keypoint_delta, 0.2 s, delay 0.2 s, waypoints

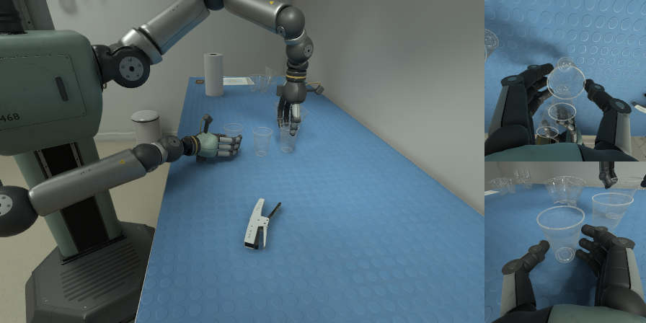R -32 393 788, 69 22 69, 70 0 -71, 48, tips 0 -35 145, 23 33 147, 0 30 147, -23 25 147. L 164 332 785, 0 100 -1, 11 -1 -99, 55, tips 0 39 145, 23 -27 147, 0 -34 147, -23 -27 147. Camera 1160, 1 52 86, 100 -2 0

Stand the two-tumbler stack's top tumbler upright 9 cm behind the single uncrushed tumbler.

R499500500488501512514499485t500490500i500510500m500511500r500516500 L499513499500501516503501486t500492499i500505499m500503499r500504499
